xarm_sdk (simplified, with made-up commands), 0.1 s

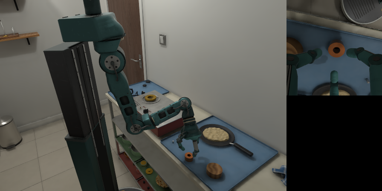R 419 51 72, 5 2 -100, -43 90 0, 59, tips 0 -38 153, 33 19 152, -33 19 152. Base. Camera 394 -732 789, -23 86 -46, 97 22 -7
arm.set_servo_cartesian([419.1, 50.5, 71.7, -179.7, 2.8, -154.4])
arm.set_gripper_position(339)
arm.move_thumb(0.0, -37.8, 152.6)
arm.move_index(32.8, 18.9, 152.3)
arm.move_middle(-32.7, 18.9, 152.2)
base.move(0.0, 0.0, 0.0)

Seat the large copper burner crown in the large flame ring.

arm.set_servo_cartesian([423.0, 43.1, 69.6, -179.9, 0.3, -151.9])
arm.set_gripper_position(338)
arm.move_thumb(0.0, -37.3, 152.5)
arm.move_index(33.1, 18.5, 152.2)
arm.move_middle(-33.0, 18.4, 152.2)
base.move(0.1, 0.0, 0.0)
